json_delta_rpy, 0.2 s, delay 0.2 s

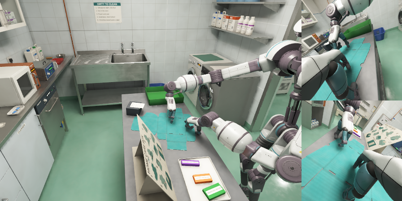R 752 -113 22, 1 0 -100, -6 100 0, 59, tips 23 4 153, 19 112 154, 9 54 91. L 599 26 8, 1 -16 -99, -72 69 -12, 34, tips 25 -20 137, 24 -94 138, 8 -54 92. Base. Camera 823 1061 843, 7 -87 -50, -100 -9 1

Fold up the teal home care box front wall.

{"right": {"grip": 0.48}, "left": {"position": {"x": 5.9, "y": 0.3, "z": 12.1}, "grip": 0.17, "thumb": {"thumb_x": -1.3, "thumb_y": 0.2, "thumb_z": -0.6}}}
